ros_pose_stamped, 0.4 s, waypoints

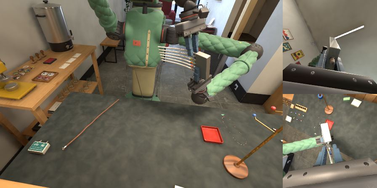R 668 281 1182, 20 33 -92, 61 -78 -15, 21. L 683 324 1120, 18 -32 93, -59 72 36, 22. Camera 1231 133 1407, -75 -8 -65, -14 99 3
right_pose: {position: {x: 0.6681, y: 0.2807, z: 1.1821}, orientation: {x: -0.931, y: -0.307, z: -0.150, w: 0.130}}
right_gripper: {position: 0.0207}
left_pose: {position: {x: 0.6828, y: 0.3237, z: 1.1196}, orientation: {x: 0.184, y: 0.034, z: 0.323, w: 0.928}}
left_gripper: {position: 0.0218}

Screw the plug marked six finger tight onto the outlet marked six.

right_pose: {position: {x: 0.6688, y: 0.2804, z: 1.1821}, orientation: {x: -0.930, y: -0.313, z: -0.164, w: 0.098}}
left_pose: {position: {x: 0.6833, y: 0.3232, z: 1.1205}, orientation: {x: 0.183, y: 0.035, z: 0.323, w: 0.928}}
left_gripper: {position: 0.0001}
